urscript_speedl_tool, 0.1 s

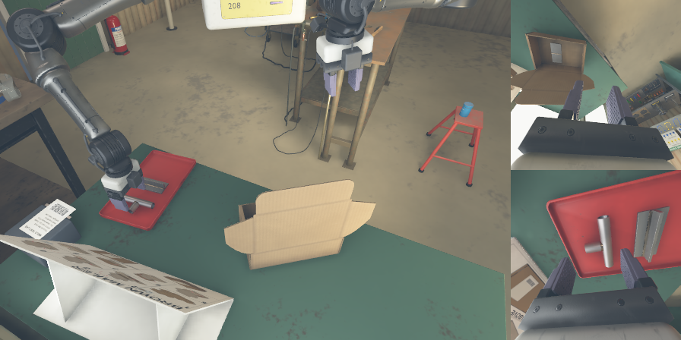R -359 698 617, 0 100 0, 32 0 95, 74. L 180 355 622, 14 99 3, 97 -14 19, 40. Base. Camera 1605, -1 70 72, 100 1 0

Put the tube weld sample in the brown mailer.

speedl(in_tool([0.003, 0.011, 0.085, 0.00, 0.00, 0.04]), a=5) # right
rq_move(55) # right
speedl(in_tool([0.000, 0.000, 0.000, 0.00, 0.00, 0.00]), a=5) # left
rq_move(146) # left
set_base([0.000, 0.000, 0.00])
